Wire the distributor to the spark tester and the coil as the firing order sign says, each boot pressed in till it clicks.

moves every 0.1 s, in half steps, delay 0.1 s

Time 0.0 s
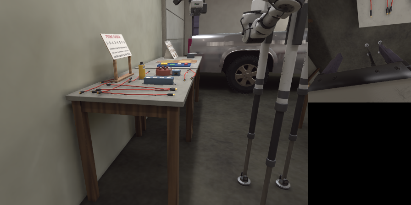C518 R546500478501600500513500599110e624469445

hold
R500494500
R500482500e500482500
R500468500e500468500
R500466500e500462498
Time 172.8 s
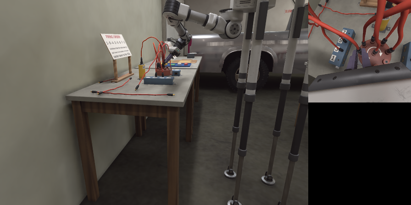C518 R519545615435575484477500597013e525464548

R504520500
R502520498
R500518500
R500514500
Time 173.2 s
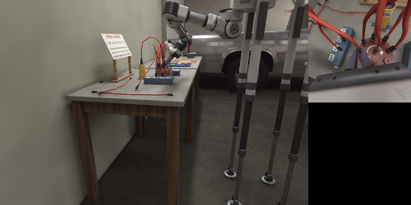C518 R519548615435574484477500597013e524466550

R502516500
R500518500
R500516500
hold
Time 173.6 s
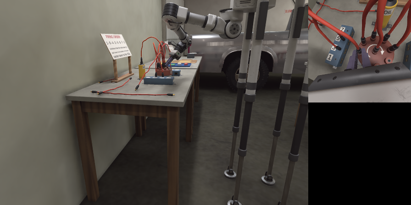C518 R519551615434573485477500597013e523468551

hold
R498520498
R498530498500500496500e496508498
R496534498500500494500
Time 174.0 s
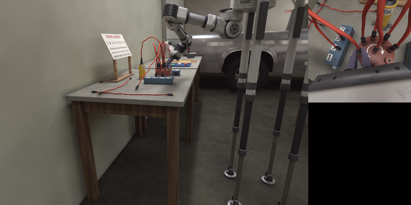C518 R519551615433573484477500597013e523469551

R496536498
R496532498
R498528498
R498518498
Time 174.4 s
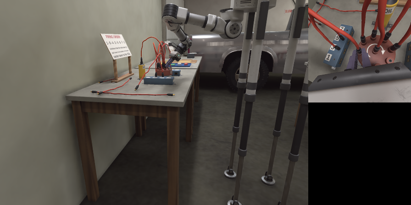C518 R519552615433572484477499597014e523469552

R500506498500500494500
R500502500
R500498500
hold
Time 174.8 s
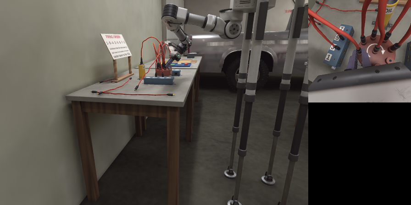C518 R519552615433573484477500597014e523469552

hold
R500498500500500500510
hold
hold
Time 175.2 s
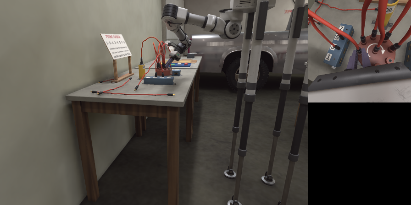C518 R519552615434574485477500597013e523469551

hold
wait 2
R504500500
R508496501
R516492501
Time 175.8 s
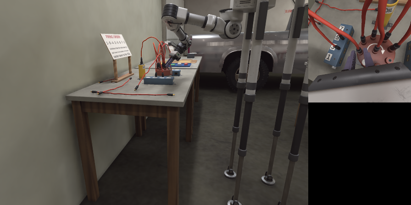C518 R520552615434574485477500597023e523469551

R524486500500502498520
R533478495501508492500e505482482
R535470485503512484500e512470453
R535462465504520472500e520478399
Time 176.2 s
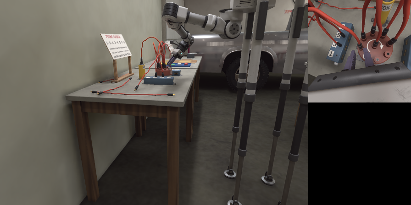C518 R525549615436576487480500598023e524467550

R530458448503528460500e528506346
R524452430502534450500e551518313
R516450419500540446500e575518313
R509452412496544448500e583522338
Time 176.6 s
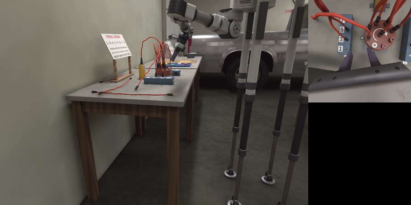C518 R531539604459591499500501600043e530466524

R501458412494550449500
R483474408489554457500
R465490405489558467500
R445508403490564479500e549528444
